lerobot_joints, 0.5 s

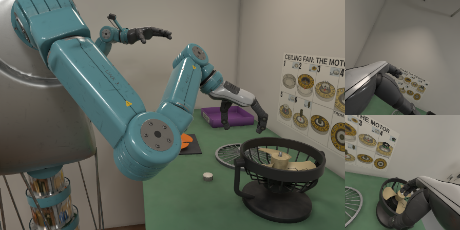R joints 21 43 -19 127 7 -105 88, 461 -355 201, 29 6 -96, 51 -86 10, 70, tips 15 4 124, 24 89 125, 7 89 126. L joints 29 30 -8 130 62 -57 66, 460 97 431, 10 -96 -26, -98 -5 -19, 96, tips 15 12 123, 21 -106 124, 4 -106 125. Torso joints 388. Base. Camera -30 -788 431, 51 81 -30, 84 -54 -2
{"right_j1.pos": 20.7, "right_j2.pos": 42.8, "right_j3.pos": -18.6, "right_j4.pos": 126.6, "right_j5.pos": 6.5, "right_j6.pos": -104.9, "right_j7.pos": 88.3, "right_grip.pos": 73, "right_thumb_x.pos": 15.1, "right_thumb_y.pos": 4.2, "right_thumb_z.pos": 124.2, "right_index_x.pos": 23.9, "right_index_y.pos": 88.8, "right_index_z.pos": 125.3, "right_middle_x.pos": 6.9, "right_middle_y.pos": 88.8, "right_middle_z.pos": 125.5, "left_j1.pos": 29.3, "left_j2.pos": 29.7, "left_j3.pos": -7.6, "left_j4.pos": 129.6, "left_j5.pos": 62.2, "left_j6.pos": -57.2, "left_j7.pos": 66.1, "left_grip.pos": 100, "left_thumb_x.pos": 15.1, "left_thumb_y.pos": 11.9, "left_thumb_z.pos": 123.1, "left_index_x.pos": 21.2, "left_index_y.pos": -105.6, "left_index_z.pos": 124.3, "left_middle_x.pos": 4.1, "left_middle_y.pos": -106.1, "left_middle_z.pos": 125.3, "t1.pos": 388.0, "forward.pos": 0.0, "left.pos": 0.0, "turn_left.pos": 0.0}

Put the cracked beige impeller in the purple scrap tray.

{"right_j1.pos": 21.1, "right_j2.pos": 38.8, "right_j3.pos": -14.2, "right_j4.pos": 120.0, "right_j5.pos": -0.4, "right_j6.pos": -108.6, "right_j7.pos": 100.5, "right_grip.pos": 73, "right_thumb_x.pos": 15.5, "right_thumb_y.pos": 4.1, "right_thumb_z.pos": 124.2, "right_index_x.pos": 23.8, "right_index_y.pos": 89.0, "right_index_z.pos": 125.2, "right_middle_x.pos": 6.8, "right_middle_y.pos": 89.0, "right_middle_z.pos": 125.6, "left_j1.pos": 29.5, "left_j2.pos": 29.6, "left_j3.pos": -7.6, "left_j4.pos": 129.6, "left_j5.pos": 62.2, "left_j6.pos": -57.3, "left_j7.pos": 66.3, "left_grip.pos": 100, "left_thumb_x.pos": 15.1, "left_thumb_y.pos": 11.9, "left_thumb_z.pos": 123.1, "left_index_x.pos": 21.2, "left_index_y.pos": -105.6, "left_index_z.pos": 124.3, "left_middle_x.pos": 4.1, "left_middle_y.pos": -106.1, "left_middle_z.pos": 125.3, "t1.pos": 387.1, "forward.pos": 0.0, "left.pos": 0.0, "turn_left.pos": 0.0}
